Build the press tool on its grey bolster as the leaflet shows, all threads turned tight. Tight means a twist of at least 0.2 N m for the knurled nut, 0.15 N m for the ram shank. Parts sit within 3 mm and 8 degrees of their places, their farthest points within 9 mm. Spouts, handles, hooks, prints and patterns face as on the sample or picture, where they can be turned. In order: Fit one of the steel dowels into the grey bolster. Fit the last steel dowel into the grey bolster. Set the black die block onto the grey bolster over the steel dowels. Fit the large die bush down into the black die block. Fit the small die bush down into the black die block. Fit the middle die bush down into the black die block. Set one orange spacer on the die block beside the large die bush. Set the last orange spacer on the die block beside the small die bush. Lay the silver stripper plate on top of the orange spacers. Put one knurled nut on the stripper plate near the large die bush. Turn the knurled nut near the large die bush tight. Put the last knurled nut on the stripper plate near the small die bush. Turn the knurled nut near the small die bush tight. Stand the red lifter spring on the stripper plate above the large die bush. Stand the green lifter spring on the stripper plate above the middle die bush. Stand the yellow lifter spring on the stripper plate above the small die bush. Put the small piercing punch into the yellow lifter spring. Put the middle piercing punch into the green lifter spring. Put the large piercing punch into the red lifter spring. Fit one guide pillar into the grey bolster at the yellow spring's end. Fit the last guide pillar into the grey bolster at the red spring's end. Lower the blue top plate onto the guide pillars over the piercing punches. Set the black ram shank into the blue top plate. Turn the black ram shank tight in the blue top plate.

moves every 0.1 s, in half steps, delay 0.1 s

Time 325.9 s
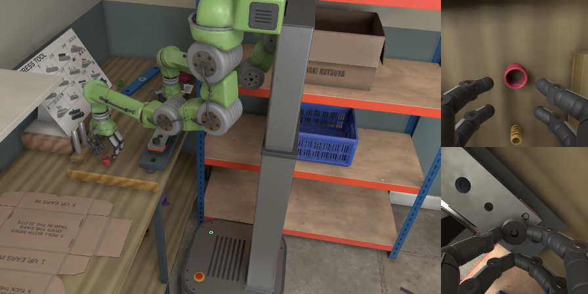C539 R456730585500600500452500588020t517482646i518519646m482505645r482496644e532677580 L400739536501600500404501527047t518532647i518468647m482468647r482532646e468673501

Re500496500 Le500508500
hold
Ri499454470r500540468
Ri499454470
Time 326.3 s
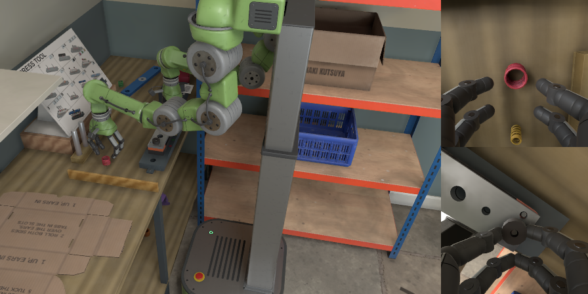C539 R456730585500600500458500591020t517482646i518519646m482505645r482496644e532677580 L400739536501600500404501527047t518532647i518468647m482468647r482532646e468675501

Ri498454470
Rt500496499i499493497
Rt500480499i500511499
Ri500510499
Rt500482499i500511499
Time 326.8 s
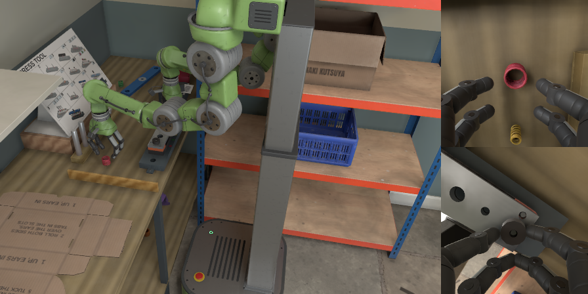C539 R456730585500600500459500591035t516471645i518522645m482505645r482495644e532677580 L400739536501600500404501527047t518532647i518468647m482468647r482532646e468674501

Rt501501501i500507501
Rt501508501i500501501
Rt501510501i500498501
Rt501506501i500497501
